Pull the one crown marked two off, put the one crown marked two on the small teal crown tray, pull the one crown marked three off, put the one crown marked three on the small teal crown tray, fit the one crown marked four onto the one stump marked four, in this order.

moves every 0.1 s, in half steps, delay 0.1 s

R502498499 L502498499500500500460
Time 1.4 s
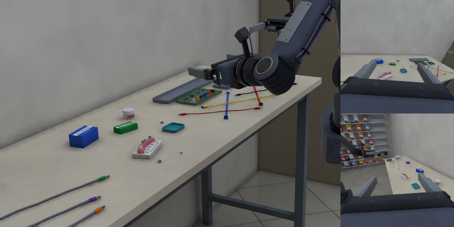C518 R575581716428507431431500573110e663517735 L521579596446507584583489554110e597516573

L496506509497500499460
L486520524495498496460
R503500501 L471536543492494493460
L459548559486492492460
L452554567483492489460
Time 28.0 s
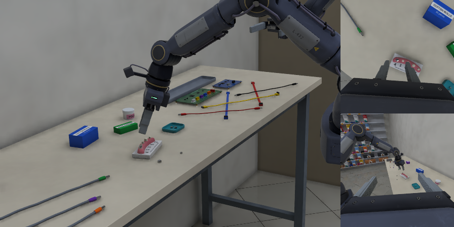C518 R575581716428507431431500573110e663517735 L476633635466594499497500600049e555537604

L534466500
L522476499
L513488499
hold
L502498499
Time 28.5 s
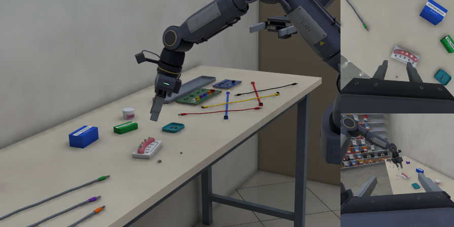C518 R575581716428507431431500573110e663517735 L483625635466594499497500600050e561530601

hold
hold
hold
hold
hold
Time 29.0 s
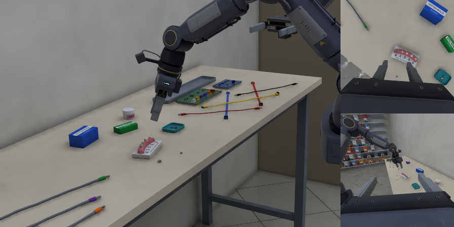C518 R575581716428507431431500573110e663517735 L483625635466594499497500600050e561530601

hold
hold
hold
hold
hold
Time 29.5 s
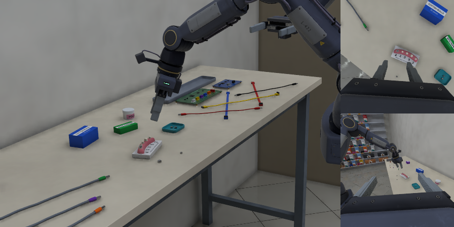C518 R575581716428507431431500573110e663517735 L483625635466594499497500600050e561530601

done
